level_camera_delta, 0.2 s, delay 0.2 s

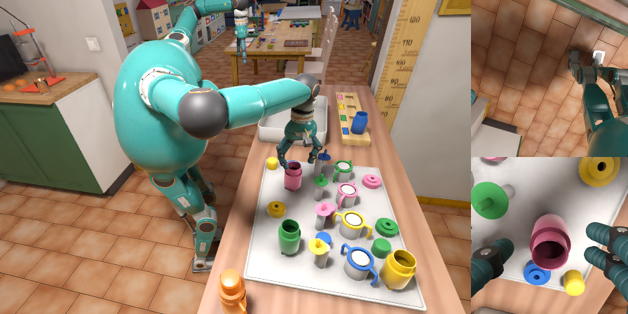R 160 496 611, 2 100 0, -99 2 -10, 61, tips 0 -40 145, 12 39 147, -12 38 147. L 11 377 1300, 0 100 -1, 11 -1 -99, 126, tips 0 75 145, 12 -74 147, -12 -74 147. Base. Camera 1475, -4 61 79, 100 6 0

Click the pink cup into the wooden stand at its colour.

R500508510500500500501t500499500i500500500m500500500 L500500500 B500500500
